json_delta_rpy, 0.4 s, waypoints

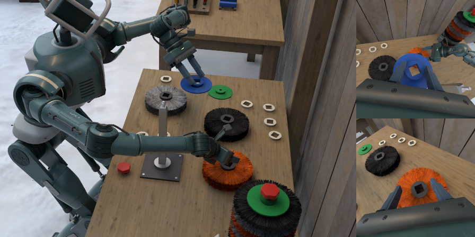R 645 -46 850, 30 68 -66, 91 -40 -1, 74. L 486 62 1059, 71 -22 -67, -28 -96 2, 48. Base. Camera 849 -1239 1932, -24 75 -62, 94 33 3

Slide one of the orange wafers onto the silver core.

{"right": {"position": {"x": -0.2, "y": 0.0, "z": 0.1}}, "left": {"position": {"x": -74.0, "y": -138.7, "z": 23.3}, "rotation": {"roll": 0.0, "pitch": 0.2, "yaw": -5.1}, "grip": 0.35}, "base": {"forward": -0.1, "left": -0.2, "turn_left": 0.0}}
